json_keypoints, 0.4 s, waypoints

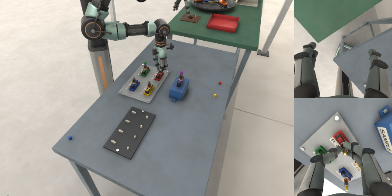R 210 -253 887, 0 0 -100, 32 -95 0, 4, tips 0 -11 144, 12 9 145, -12 11 146. L 509 259 994, 0 0 -100, 31 -95 0, 126, tips 0 75 145, 12 -74 147, -12 -74 147. Base. Camera -38 -1091 1512, 15 70 -70, 98 -21 0
{"right": {"points": [210.0, -253.1, 1007.4, 206.5, -241.5, 887.5, 214.2, -263.9, 887.4], "thumb": [0.0, -10.7, 144.3], "index": [11.5, 8.7, 145.2], "middle": [-11.5, 11.5, 146.1]}, "left": {"points": [509.0, 258.6, 1114.2, 532.3, 189.2, 994.3, 486.4, 327.9, 994.1], "thumb": [0.0, 75.1, 145.5], "index": [11.5, -74.1, 146.5], "middle": [-11.5, -74.1, 146.5]}, "base": [0.0, 0.0, 0.000]}

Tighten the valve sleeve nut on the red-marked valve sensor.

{"right": {"points": [211.2, -252.7, 1006.5, 217.6, -244.8, 886.5, 206.6, -261.5, 886.5], "thumb": [0.0, -3.1, 141.1], "index": [11.5, 4.6, 143.5], "middle": [-11.5, 3.1, 143.2]}, "left": {"points": [508.8, 258.3, 1114.4, 532.2, 189.0, 994.4, 486.2, 327.7, 994.3]}, "base": [-0.1, 0.0, 0.000]}
